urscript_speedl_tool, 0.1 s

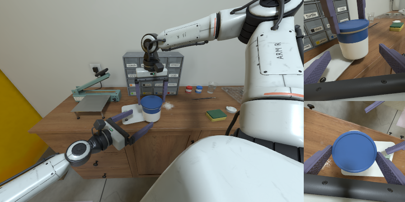R -1 300 426, 0 100 0, -98 0 -18, 115. L -58 355 356, 63 18 76, 77 0 -64, 128. Camera 1240, 0 58 82, 100 0 0

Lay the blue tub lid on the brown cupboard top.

speedl(in_tool([0.000, 0.000, 0.000, 0.00, 0.00, 0.00]), a=5) # right
rq_move(56) # right
speedl(in_tool([-0.001, -0.005, 0.055, 0.00, 0.00, 0.00]), a=5) # left
rq_move(0) # left
